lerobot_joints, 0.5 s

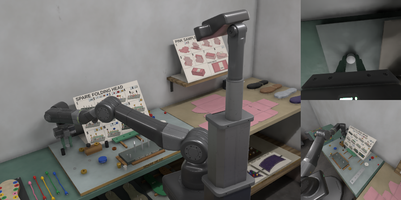R joints -44 81 13 0 86 33, 665 488 833, 0 0 -100, 19 -98 0, 27. Torso joints 440. Base. Camera -876 551 1699, 86 -33 -39, -38 -92 -7
{"j1.pos": -43.6, "j2.pos": 81.2, "j3.pos": 13.3, "j4.pos": 0.0, "j5.pos": 85.6, "j6.pos": 33.0, "grip.pos": 25, "t1.pos": 440.2, "forward.pos": 0.0, "left.pos": 0.0, "turn_left.pos": 0.0}

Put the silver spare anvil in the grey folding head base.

{"j1.pos": -44.3, "j2.pos": 72.5, "j3.pos": 26.2, "j4.pos": 0.0, "j5.pos": 81.3, "j6.pos": 33.6, "grip.pos": 18, "t1.pos": 440.3, "forward.pos": 0.2, "left.pos": -0.1, "turn_left.pos": 0.0}
